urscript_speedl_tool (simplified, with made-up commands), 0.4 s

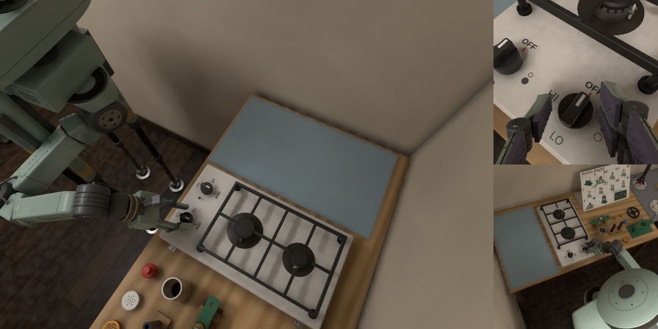R -200 759 223, 64 77 9, 14 0 -99, 47. Base. Camera 835, -2 89 45, 100 2 0

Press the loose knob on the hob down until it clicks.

speedl(in_tool([0.052, -0.013, -0.031, 0.00, 0.00, 0.00]), a=5)
rq_move(212)
set_base([0.000, 0.000, 0.000])
